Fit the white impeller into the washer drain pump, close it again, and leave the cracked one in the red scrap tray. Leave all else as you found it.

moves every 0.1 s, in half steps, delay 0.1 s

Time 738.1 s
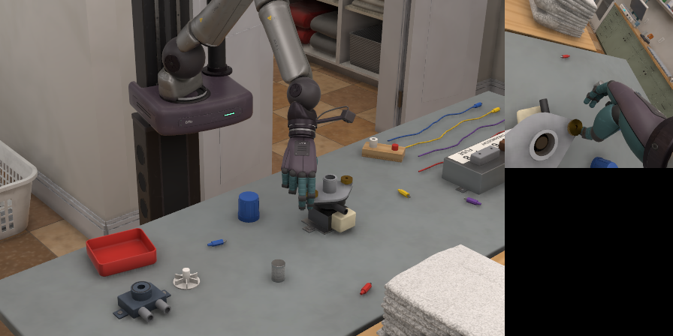C527 R535729661500600500492500400042t506515624i524572625m507572625r491540565l479539559e508625755

R528498509t510507500
R525498521t511502501
R517500530t511496501
R507500534t509491502
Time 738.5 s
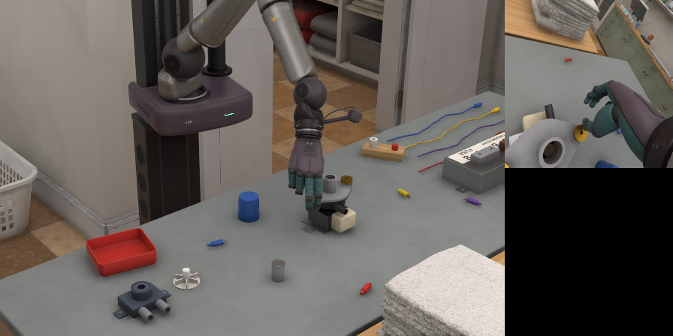C527 R539728661500600500492500400025t513532622i524572625m507572625r491540565l479539559e510625756

R495502532t505486503
R483504528t501483503
R477504529t496481503
R481502535t492483501
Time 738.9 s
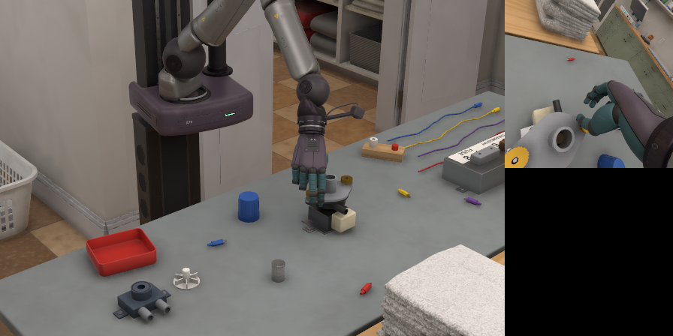C527 R540728665501600499492499400029t525528623i524572625m507572625r491540565l479539559e510624759

R489498532t491489500
Rt493500500
Rt496508500
R498500502t498509500
